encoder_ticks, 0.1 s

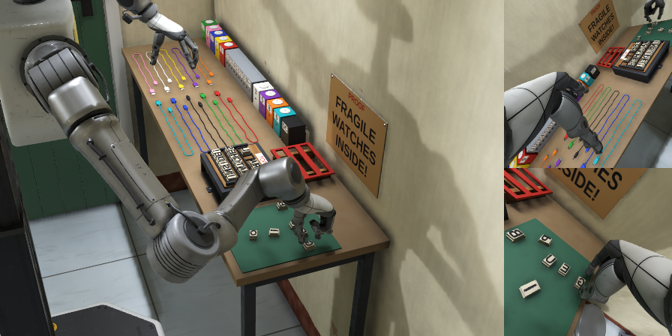R joints 23 54 -50 109 25 -60 55, 587 -301 40, -7 -1 -100, 99 8 -7, 16, tips 15 28 134, 17 73 136, 7 47 80, -11 44 71. L joints 12 106 -32 127 -101 28 -161, 425 359 238, 0 0 -100, -91 42 0, 104, tips 9 10 133, 25 -112 135, 6 -113 135, -11 -113 131. Torso joints 819. Base. Camera 38 -1388 1048, 29 78 -56, 94 -34 0
2307,2665,1481,3294,2331,1366,2675,16,15,28,134,17,73,136,7,47,80,-11,44,71,2180,3248,1687,3494,894,2371,211,104,9,10,133,25,-112,135,6,-113,135,-11,-113,131,819,0,0,2048

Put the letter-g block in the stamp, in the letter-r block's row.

2302,2659,1479,3283,2323,1375,2674,16,15,28,134,17,73,136,7,47,81,-11,44,72,2180,3248,1687,3493,894,2371,210,104,9,10,133,25,-112,135,6,-113,135,-11,-113,131,819,0,0,2048
